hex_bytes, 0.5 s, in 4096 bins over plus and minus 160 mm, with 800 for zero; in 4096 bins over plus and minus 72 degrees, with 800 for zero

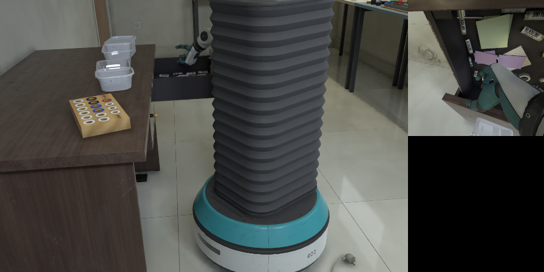R -140 440 1885, -83 1 56, 1 100 0, 38, tips 15 10 124, 15 83 125, 6 44 75, -10 40 66, -21 39 60. Base. Camera 1141, -1 42 91, 100 3 0

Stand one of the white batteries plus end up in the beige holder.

7D18C97257F3C20C0F9A2800800800800800800800800800800800800800800800800800800
